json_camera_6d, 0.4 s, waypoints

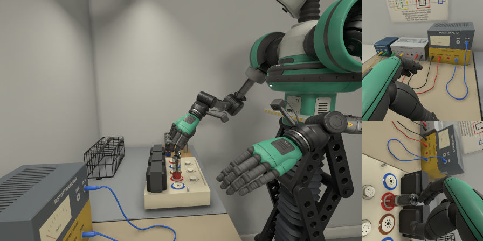R -9 107 753, -38 86 34, -46 14 -88, 39, tips 16 19 125, 22 72 125, 6 75 126, -10 40 66, -22 39 59. L 130 131 451, -52 75 41, 72 13 68, 96, tips 15 12 123, 21 -106 124, 4 -106 125, -13 -107 122, -28 -104 102. Base. Camera 411, -1 -98 -18
{"right": {"position": [-0.009, 0.107, 0.753], "rotation": [0.800, 0.491, -0.345, -0.462, 0.138, -0.876], "gripper": 0.039, "thumb": [0.016, 0.019, 0.125], "index": [0.022, 0.072, 0.125], "middle": [0.006, 0.075, 0.126], "ring": [-0.010, 0.040, 0.066], "little": [-0.022, 0.039, 0.059]}, "left": {"position": [0.130, 0.131, 0.451], "rotation": [-0.453, -0.653, 0.608, 0.723, 0.130, 0.678], "gripper": 0.096, "thumb": [0.015, 0.012, 0.123], "index": [0.021, -0.106, 0.124], "middle": [0.004, -0.106, 0.125], "ring": [-0.013, -0.107, 0.122], "little": [-0.028, -0.104, 0.102]}, "base": [0.000, 0.000, 0.000]}

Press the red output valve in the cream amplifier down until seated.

{"right": {"position": [-0.008, 0.123, 0.758], "rotation": [0.807, 0.482, -0.341, -0.461, 0.155, -0.874], "gripper": 0.041, "thumb": [0.015, 0.019, 0.125], "index": [0.024, 0.077, 0.125], "middle": [0.006, 0.075, 0.125], "ring": [-0.010, 0.040, 0.066], "little": [-0.022, 0.039, 0.059]}, "left": {"position": [0.129, 0.131, 0.451], "rotation": [-0.453, -0.652, 0.608, 0.724, 0.129, 0.678], "gripper": 0.096, "thumb": [0.015, 0.012, 0.123], "index": [0.021, -0.106, 0.124], "middle": [0.004, -0.106, 0.125], "ring": [-0.013, -0.107, 0.122], "little": [-0.028, -0.104, 0.102]}, "base": [0.000, 0.000, 0.000]}
